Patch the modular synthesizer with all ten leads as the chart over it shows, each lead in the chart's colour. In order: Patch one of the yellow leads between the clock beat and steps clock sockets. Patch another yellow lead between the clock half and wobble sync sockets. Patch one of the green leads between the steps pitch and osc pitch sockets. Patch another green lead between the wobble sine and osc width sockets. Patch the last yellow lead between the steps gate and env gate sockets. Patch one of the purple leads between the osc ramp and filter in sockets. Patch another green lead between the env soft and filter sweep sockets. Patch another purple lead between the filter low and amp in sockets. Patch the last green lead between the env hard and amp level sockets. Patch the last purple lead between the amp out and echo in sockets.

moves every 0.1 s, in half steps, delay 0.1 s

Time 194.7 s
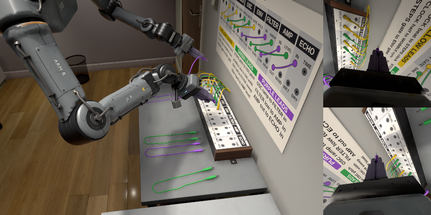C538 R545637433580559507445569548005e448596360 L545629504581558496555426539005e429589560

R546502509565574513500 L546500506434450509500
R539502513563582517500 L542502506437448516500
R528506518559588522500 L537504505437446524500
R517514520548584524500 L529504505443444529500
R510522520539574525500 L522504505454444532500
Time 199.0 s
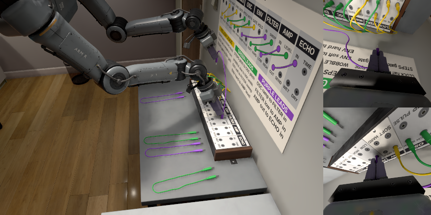C538 R556662439546587480538502592005e456594412 L559631507549587505487502599006e444597521

L500500500
hold
R502498499499500498510
R502500499
R502502499
hold
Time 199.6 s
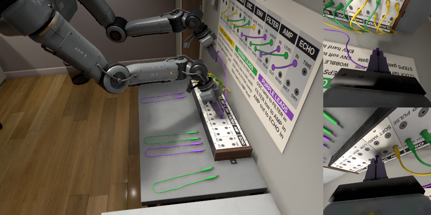C538 R556662439545587479538502592014e456594412 L559631507549587505487502599006e444597521

hold
R497498502
R495490503
R487474506
R478458510
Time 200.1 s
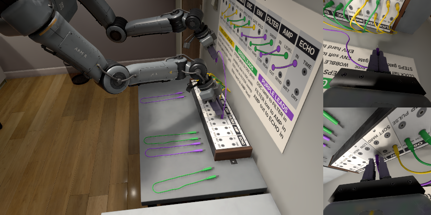C538 R555659440546587479538502592015e456595411 L559631507549587505487502599006e444597521

R474450512e495510477
R477448508500498500500 L501500497
R485452498493488497500 L502500485500494500500
R491460487487474494500 L502500470500488500500
R496470467472454489500 L504500447500482500500
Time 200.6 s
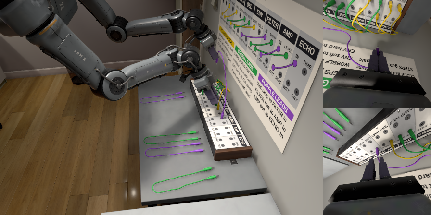C538 R549646441550584480529505596015e455597401 L559631504549587507482502598006e445597522

R496480453459436484500 L508500424500476500500
R490488443447424479500 L509500406500470500500
R483492440438422480500 L506500401500466500500
R476494437432428486500 L499500406500468500500
R472496437431438492500 L488498415500472500500
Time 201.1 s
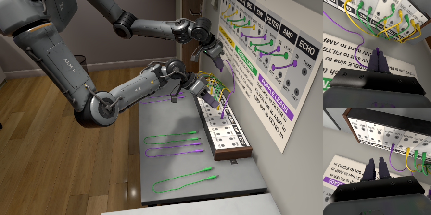C538 R546642427573567484474549583015e452598375 L561631482546587520458502591006e455591516

R467498438431444499500 L467500433498478501500
R465500442429446507500 L446504452498486501500
R464500452430448514500 L435514473500494500500
R462500463431450515500e529448448 L438528488
R460500478430448514500e539448468 L455546496
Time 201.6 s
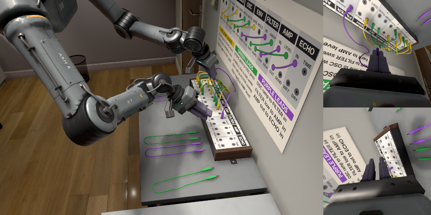C538 R537641412579559484442581513015e457586350 L548633468542587526445502584006e458589511

R462500489430448514500e545454485 L473562498
R461500494430448514500 L487570499
R460500497430446514500 L494572499500498500500
R461506499428440513500 L500564500
R465514501429432512500 L500552500
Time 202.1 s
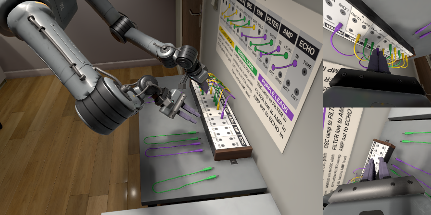C538 R524642409580558487453549427015e472570346 L543652467542587527444502583006e452594510

R471526502434428509500e505470478 L500532500
R475538502441426504500e481488467 L500516500
R480542506456434505500e471494462
R485538507470446505500e473492465
R493526504483462504500e479490471
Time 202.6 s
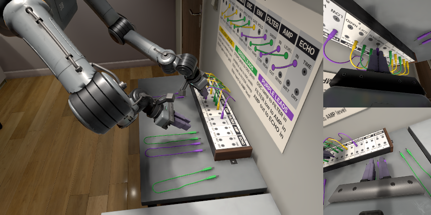C538 R518650410580560507505505400015e470566340 L543657467542587526444502583006e451594508

R497514502495478503500e484492479
R498504504499490503500e491494487
hold
R500500500
hold
hold
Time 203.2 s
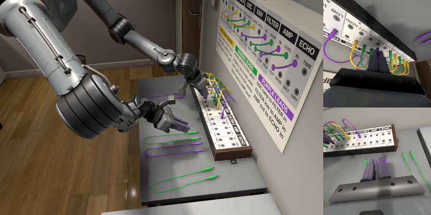C538 R518653410577562515520500402015e466564335 L543657467542587526444502583006e451594508

hold
L499500498
L499502498
L499506498
L499510498500502500500
L499510498
L500510500
L500508500
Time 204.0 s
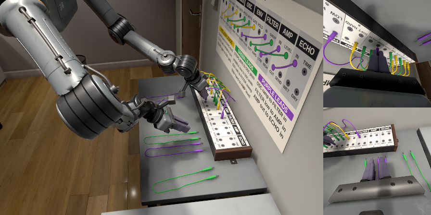C538 R518653410577562515520500402015e466564335 L543659467542587526445502584006e451594507

L500506500
hold
R500500500
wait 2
R500500500 L498508501
L498512501
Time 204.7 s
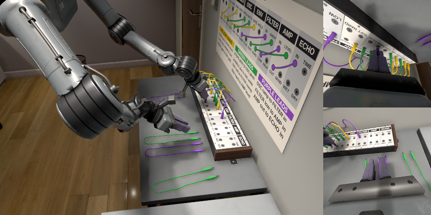C538 R518653410577562515520500402015e466564335 L543660467542587526445502584006e450594507

L497516502
L493520504
L488526508
L486530511
L484528512
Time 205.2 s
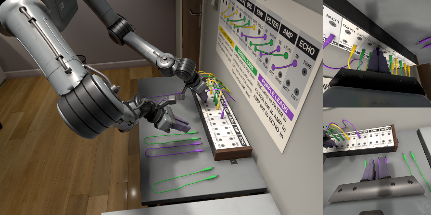C538 R518653410577562515520500402015e466564335 L542662467544586526445503584006e449595507

L483530514
hold
hold
L488522510501498509500
L493514507
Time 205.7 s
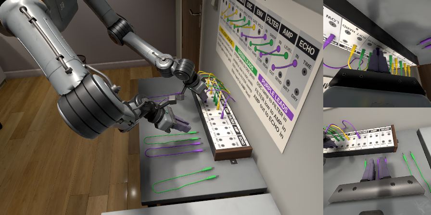C538 R518653410577562515520500402015e466564335 L542662467545586525446504584006e449595508

L498506504
L500500500
L500498500
hold
hold
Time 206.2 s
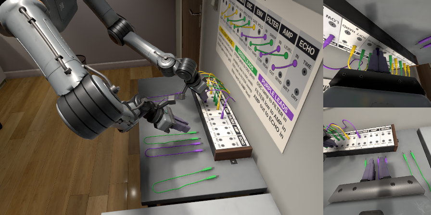C538 R518653410577562515520500402015e466564335 L542662467542587526445502583006e450594506

L500500500500500500511
L500502500
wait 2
L499498498
L496490498
L488474493
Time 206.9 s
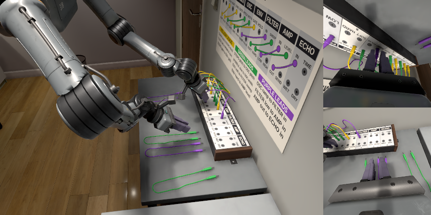C538 R518653410577562515520500402015e466564335 L542662467542587526445502583017e450594506

L479458490
L475442487500506500500
L479432492500512500500
L487432501500516500500
L494438509500520500500
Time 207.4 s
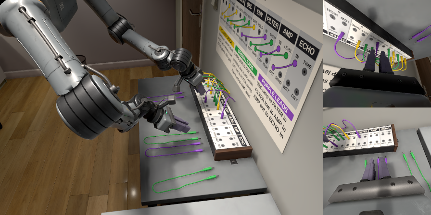C538 R518653410577562515520500402015e466564335 L537649465543587524449502586017e449595513

L496444512500522500500
L498452511501520502500
L501466509501516502500
L502480506500510500500
hold
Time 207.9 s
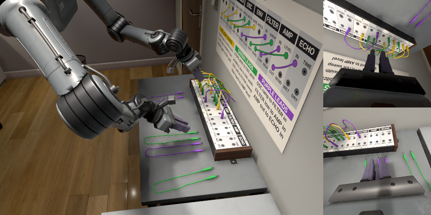C538 R518653410577562515520500402015e466564335 L536634467546587515466502594017e446596520

hold
hold
hold
B500499500
B500494500
B500484500
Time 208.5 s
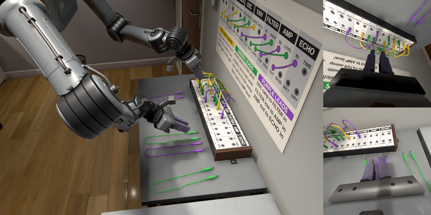C538 R518653410577562515520500402015e466564335 L536633467547587515467502594017e446597521

B500473500
B500462499
B501453499
B501446500
B500441500
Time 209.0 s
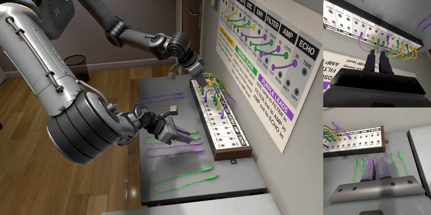C538 R519653394577562515519500402015e468564318 L538634451547587515467502595017e447597504

B500437499
L499500498 B500435499
B501436499
B501439499
B500443499
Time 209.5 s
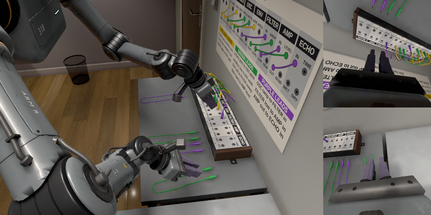C538 R523653358577562515519500402015e471564283 L541633415547587514468502595017e451597469

B500449500
B500457500
B501466500
B501476500
B500487500
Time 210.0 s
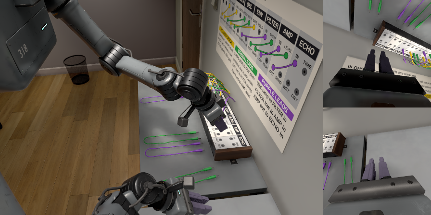C538 R525653331577562515519500402015e473564257 L544633388547587514468502595017e454596442

hold
hold
hold
hold
hold
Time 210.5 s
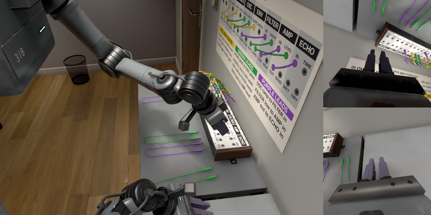C538 R526653329577562515519500402015e474564254 L544633386547587515468502595017e454597439

hold
L501500502500504500500
L499500503503508501500
L497500507509522499500
L496500512514540500500
